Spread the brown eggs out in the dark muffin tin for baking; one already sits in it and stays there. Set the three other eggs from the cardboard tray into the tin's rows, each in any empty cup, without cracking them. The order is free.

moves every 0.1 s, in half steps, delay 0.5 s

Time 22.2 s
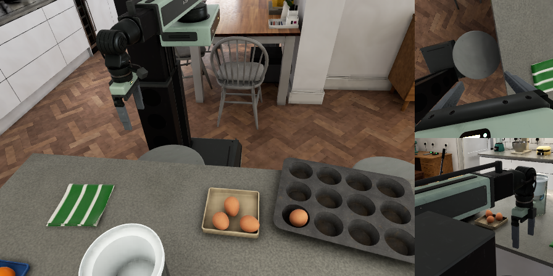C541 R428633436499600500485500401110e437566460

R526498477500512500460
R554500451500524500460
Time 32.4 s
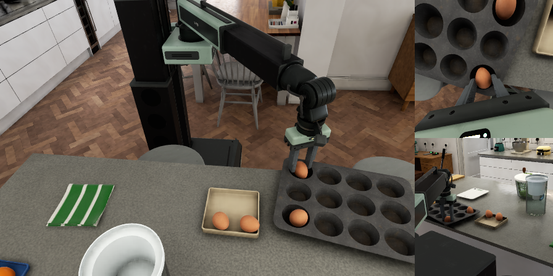C541 R562652391500600500403500476041e551585413

hold
hold
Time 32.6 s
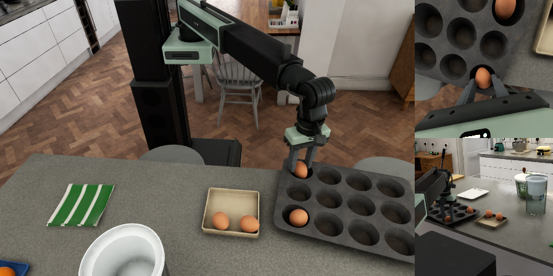C541 R562652391500600500403500476052e551585413

R500496500
R500482500e502484499
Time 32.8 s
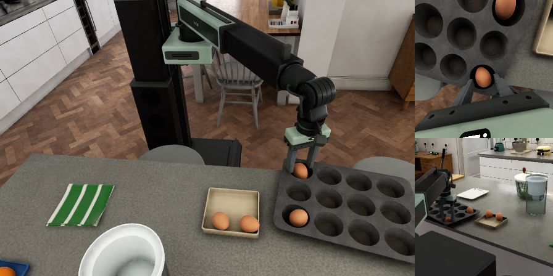C541 R562652391500600500403500476053e551585413

R500468500e502470499
R500464500e502466499
R500474500e500474500
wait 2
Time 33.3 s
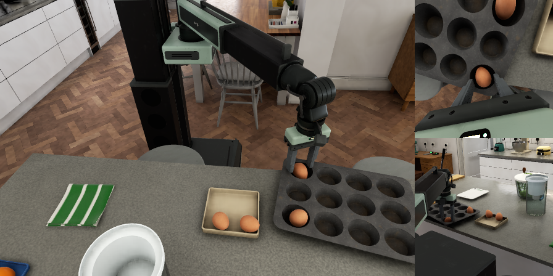C541 R562652391500600500403500476053e551584413

R471502479498498501503
R440500459497496499500
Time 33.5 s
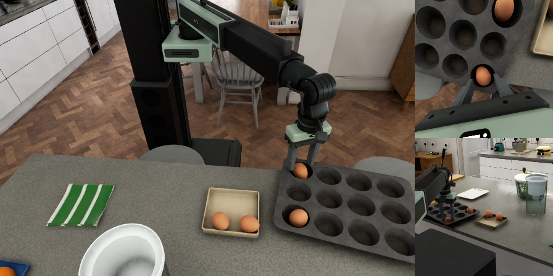C541 R562648391500600500403500476053e551580413

R424500450497496499500
R420500447496496500500
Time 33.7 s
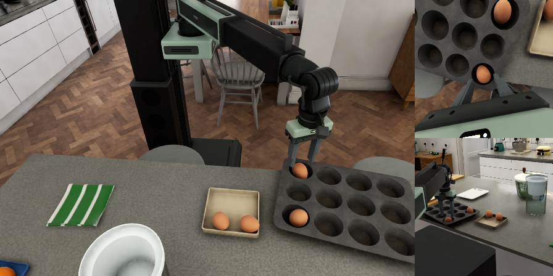C541 R562645391500600500403500476053e551578413

R419500445496494500500
R417498444496494500500
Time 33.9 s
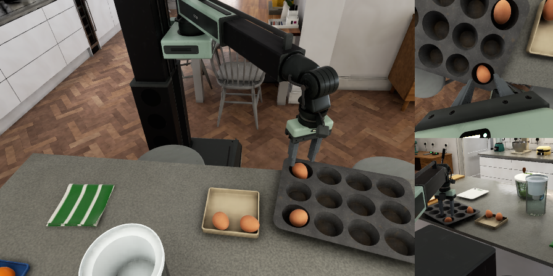C541 R561646390500600500403500476053e549578412

R417498444496494500500
R417500444496496500500
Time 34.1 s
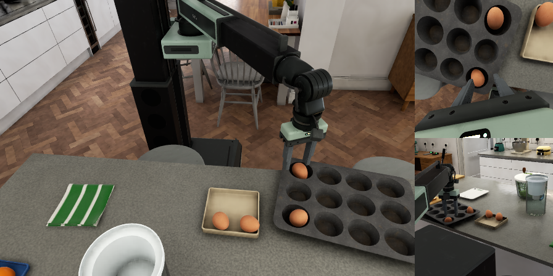C541 R553646385501600499403500474056e542579408

R416500443494496501500
R417500444494496501500
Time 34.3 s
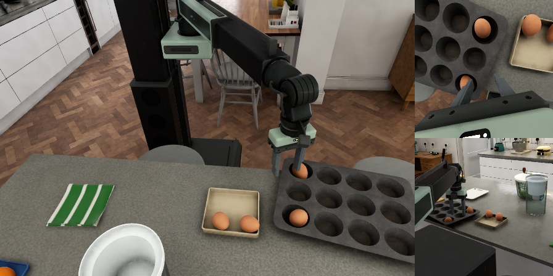C541 R544646379501600497404500472056e533579403

R418498444496496500500
R419498445496494502500
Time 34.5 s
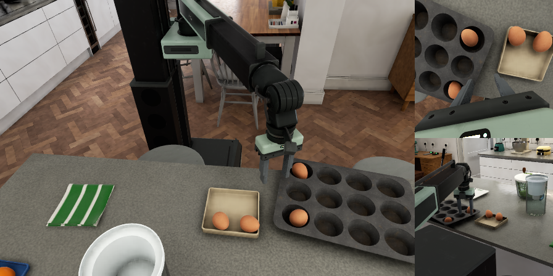C541 R534645373501600496405500470056e525578398

R427498452496496502500
R444498462496498500500
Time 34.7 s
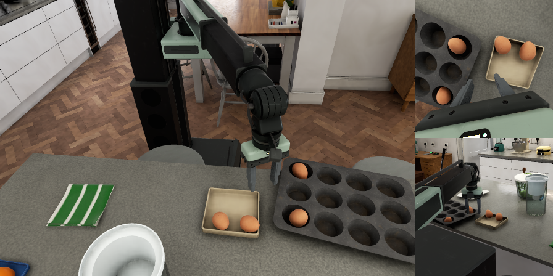C541 R525645366501600495405500469056e517579393

R461500473
R476500484498498501500
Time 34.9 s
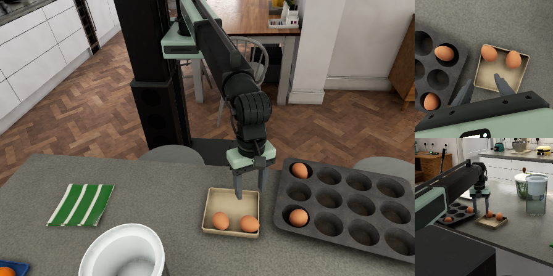C541 R516645360501600493406499467056e509579388

R489500492
hold
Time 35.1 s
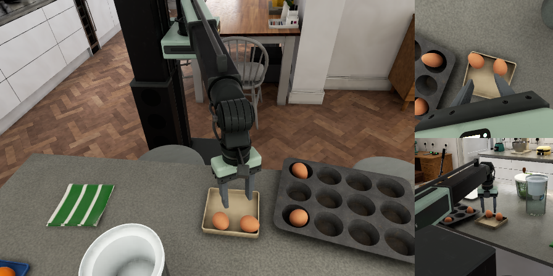C541 R507645354501600492406498465056e501578384

hold
hold
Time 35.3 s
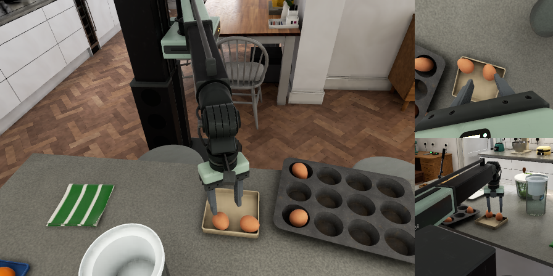C541 R501645350502600490407498464056e497578381

hold
R500504500
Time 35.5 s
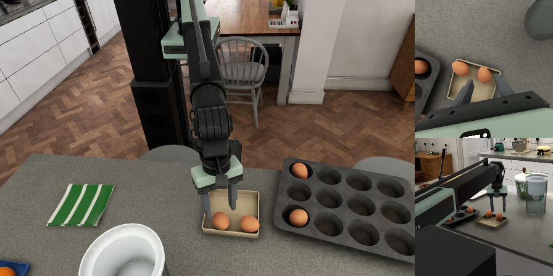C541 R499645349501599490407498464056e496579380

R500518500e501518502
R500532500e501534502
R500540500e501540502
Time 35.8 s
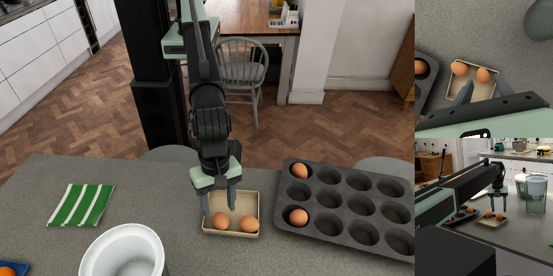C541 R499645349501599490407497464056e496579381

R500538500e501538502
R500524500e501524502
hold
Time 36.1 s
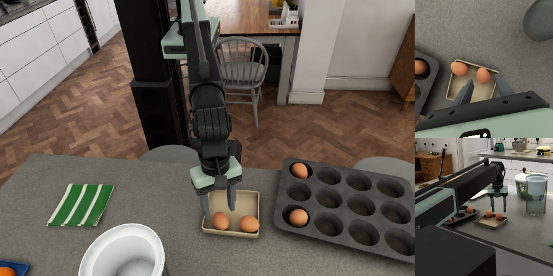C541 R499646349501599490407497464056e496580381

hold
hold
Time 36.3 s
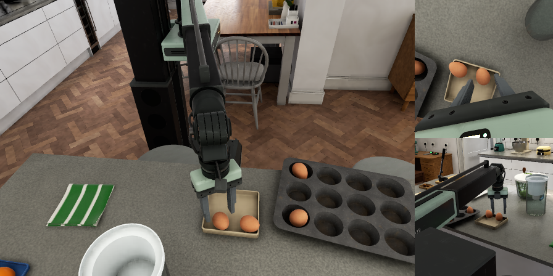C541 R499650349501599490407497464056e496585381

hold
R500498500500500500497
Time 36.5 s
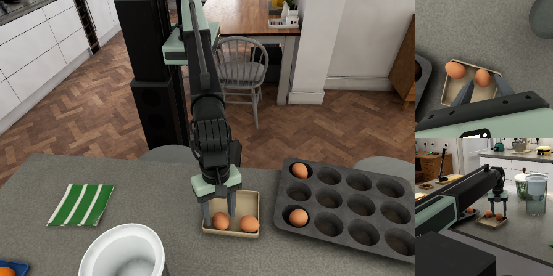C541 R499654349501599490407497464056e496588381

hold
hold
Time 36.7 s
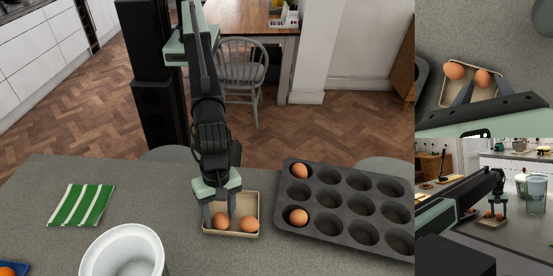C541 R499654349501599490407497464056e496588381

hold
R500500500500500500497
hold
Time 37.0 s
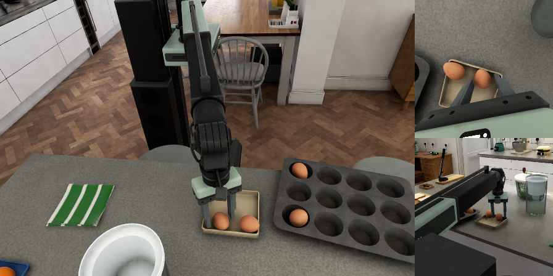C541 R499654349501599490407497464056e496588381

R500500500500500500497
hold
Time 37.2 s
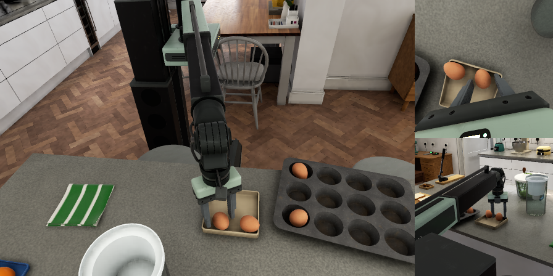C541 R499654349501599490407497464053e496587381

R500500500500500500497
hold
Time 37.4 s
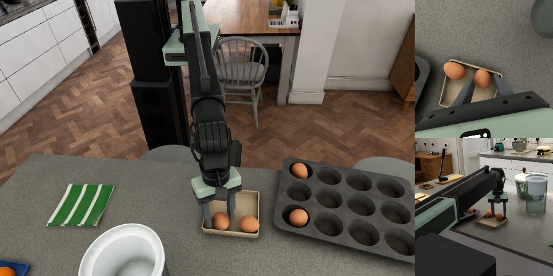C541 R499654349501599490407497464050e496587381

R500500500500500500497
hold
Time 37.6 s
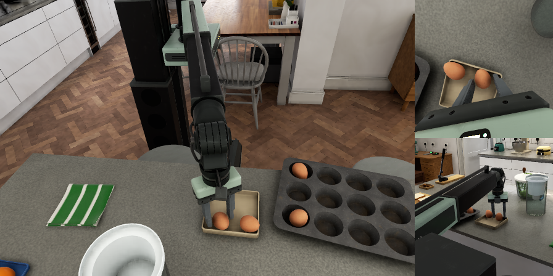C541 R499654349501599490407497464047e496587381

R500500500500500500497
hold
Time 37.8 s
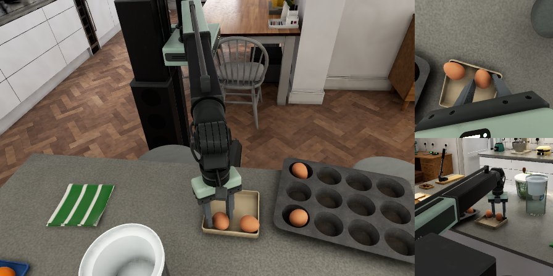C541 R499654349501599490407497464044e496587381

hold
hold
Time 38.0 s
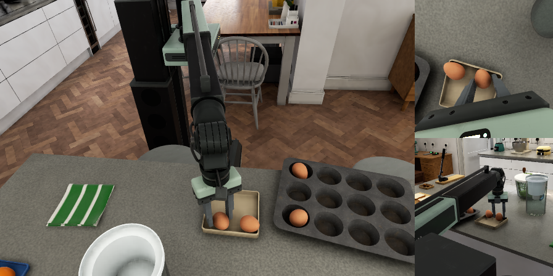C541 R499654349501599490407497464041e496587381

R500496500
R500482500e501484502
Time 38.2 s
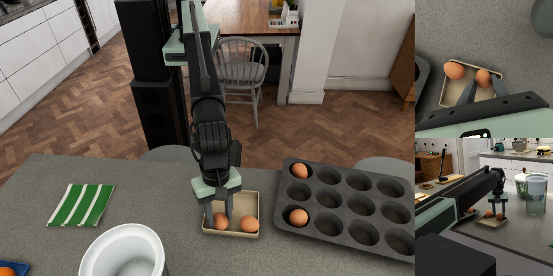C541 R499654349501599490407497464040e496587381

R500466500e501466502
R501452502e499458503
R501446502e500456504
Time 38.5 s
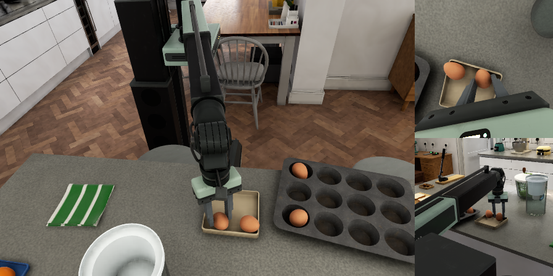C541 R499654349501599490407497464040e496587381

R500446500e500456504
R500452500e500458500
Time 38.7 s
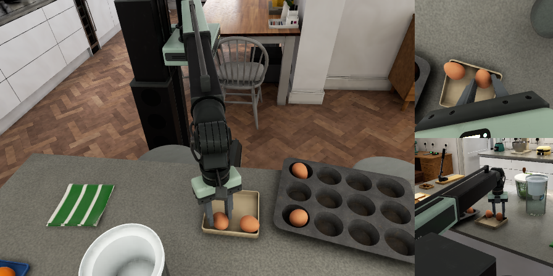C541 R499653349501599490407497464040e496586381

R500464500e501466497
hold
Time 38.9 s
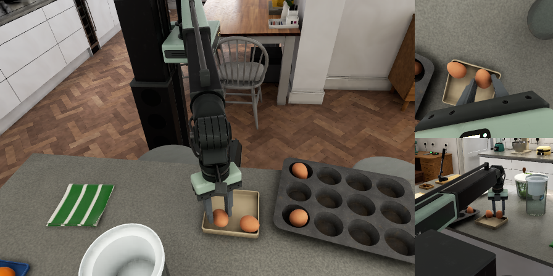C541 R499648349501599490407497464040e496581381

hold
hold
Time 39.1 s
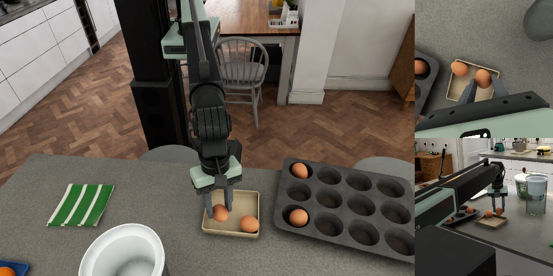C541 R499643349501599489407497464040e496576381

hold
R531500511500498500500
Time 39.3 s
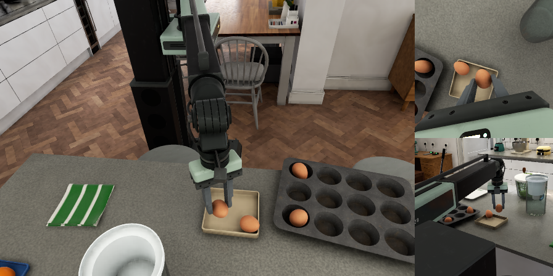C541 R499638349501599490407497464040e496572381

R562500524503496501500
R579500531505494502500
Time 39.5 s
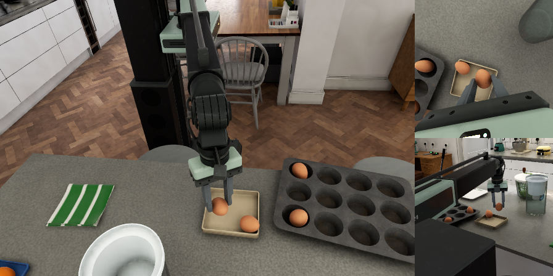C541 R499638349501599490407497464040e496571381

R585500532505494502500
R586500534504494500500
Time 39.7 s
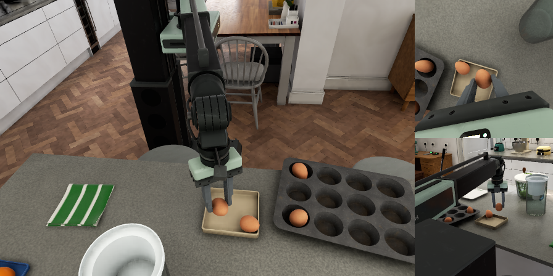C541 R499638349501599490407497464040e496572381

R588500535504494500500
R587500533504494500500
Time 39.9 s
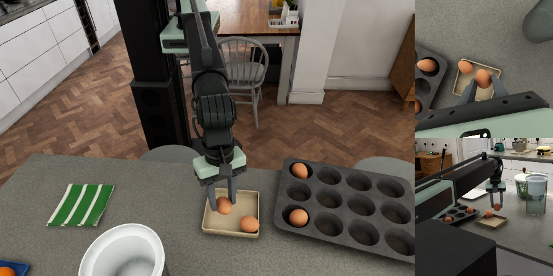C541 R506638351501600491408497462040e502572383

R587500533504494500500
R587500533504494500500
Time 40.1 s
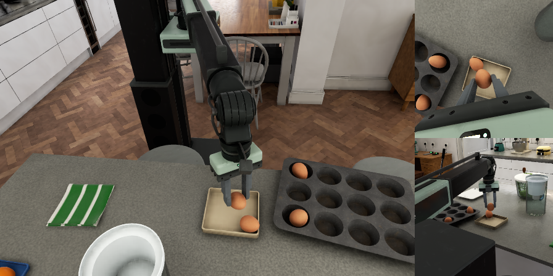C541 R515638355500600493408497460040e511572384

R585500532504494500500
R576500528504496500500
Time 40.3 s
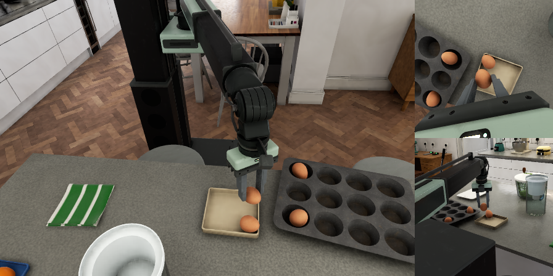C541 R525638359500600494409498458040e520572387

R560500525504496500500
R541500517
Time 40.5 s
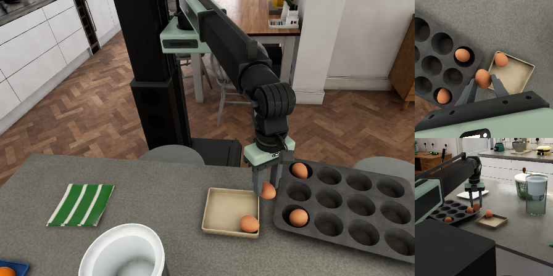C541 R535639362500600496410498456040e528572389

R525500509502498499500
R514500504
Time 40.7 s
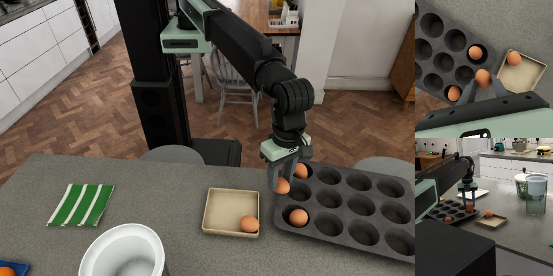C541 R544639366500600497412499453040e537572392

hold
hold
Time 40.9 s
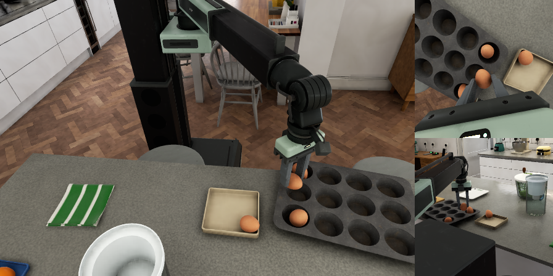C541 R551639369500600499412499452040e543572393

hold
hold
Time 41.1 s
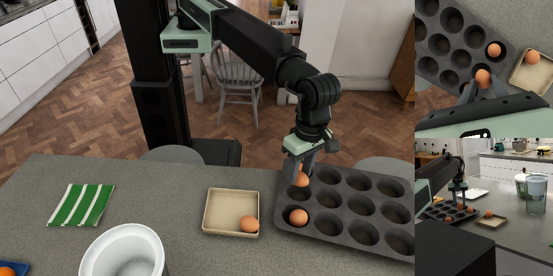C541 R554639370500600500413500452040e546572394

R500504500
R500518500e499518498
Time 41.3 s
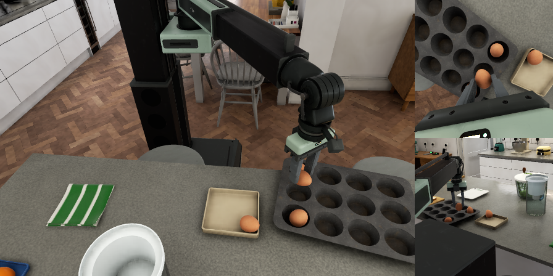C541 R555639370500600500413500451040e547572394

R500534500e499534498
R500546500e499542498
R500550500e500544500
R500546500e499544498
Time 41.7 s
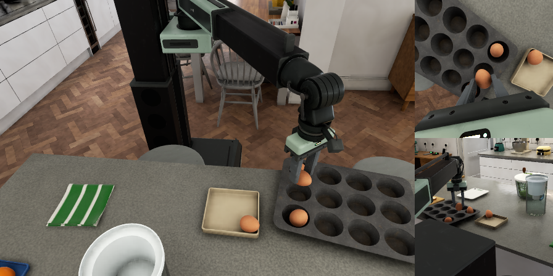C541 R555639370500600500413500451040e546572394

R500536500e499536498
R500518500e499518498
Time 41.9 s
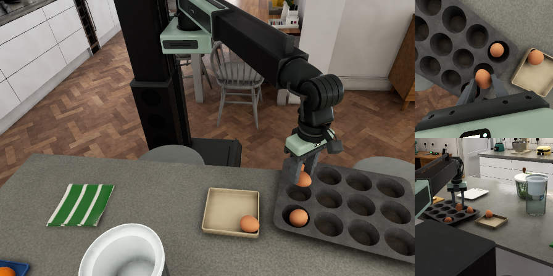C541 R555641370500600500413500451040e546576394

hold
hold
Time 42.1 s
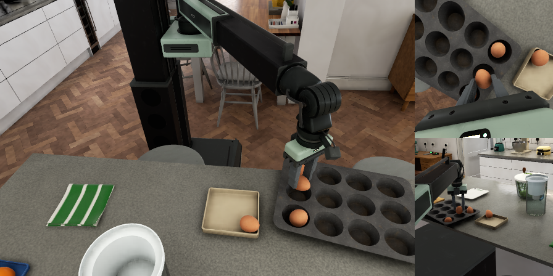C541 R555646370500600500413500451040e546581394

hold
hold
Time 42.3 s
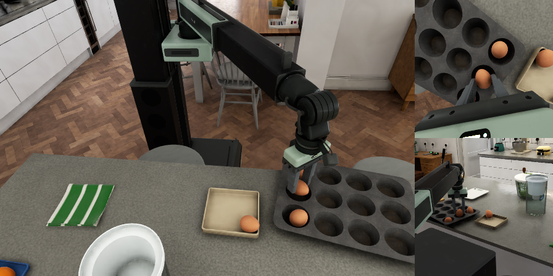C541 R555651370500600500413500451040e546585394

R500500500500500500512
hold
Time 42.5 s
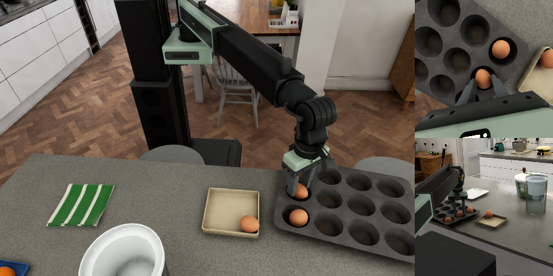C541 R555653370500600500413500451040e546586394

hold
hold
